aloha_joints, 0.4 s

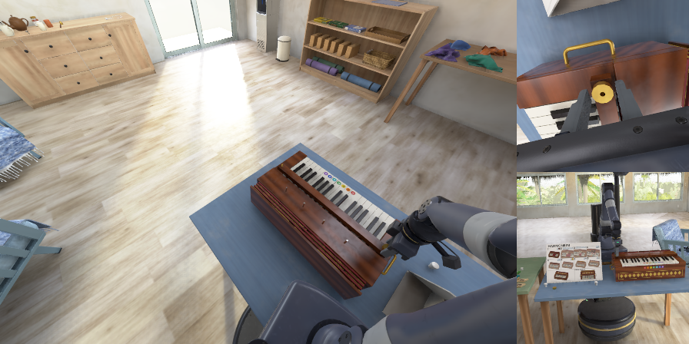R joints 2 23 112 0 45 -85, 392 -11 174, 0 0 -100, -99 11 0, 36. Torso joints 495. Base. Camera 1 200 775, 50 38 -78, 61 -79 0
[0.034, 0.405, 1.955, -0.001, 0.781, -1.489, 0.33, 0.495, 0.000, 0.000, 0.000]

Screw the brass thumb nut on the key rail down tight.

[0.034, 0.406, 1.955, 0.000, 0.780, -2.276, 0.33, 0.495, 0.000, 0.000, 0.000]
